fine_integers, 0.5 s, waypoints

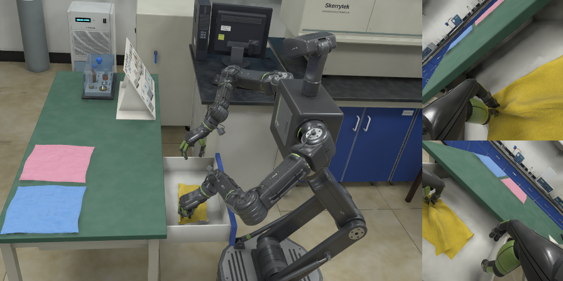R 407 -175 817, -1 0 -100, 99 16 -1, 50, tips 15 14 125, 24 80 125, 6 80 125, -10 40 66, -21 39 59. L 446 76 699, 2 -1 -100, -100 -3 -2, 0, tips 10 -38 125, 22 -47 125, 6 -52 125, -10 -42 56, -22 -42 51. Base. Camera 626 1368 1918, -16 -82 -55, -99 13 9
40731,-17454,81688,-20340,-23865,71,5035,1529,1447,12451,2363,8004,12539,610,7959,12514,-992,4019,6572,-2108,3904,5942,44590,7576,69924,-22469,21906,-284,0,1031,-3809,12489,2232,-4734,12472,563,-5156,12546,-1034,-4180,5637,-2179,-4153,5130,0,0,0

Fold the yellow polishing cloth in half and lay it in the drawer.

40253,-16632,80959,-19833,-24031,328,4382,1529,2048,12451,2363,7685,12539,610,7659,12514,-1011,4103,6621,-2078,3898,5943,44594,7590,69888,-22472,21905,-279,0,1847,-7070,10993,1886,-3310,11788,490,-3687,11699,-1017,-4354,5559,-2117,-4081,5180,-10,-1,1
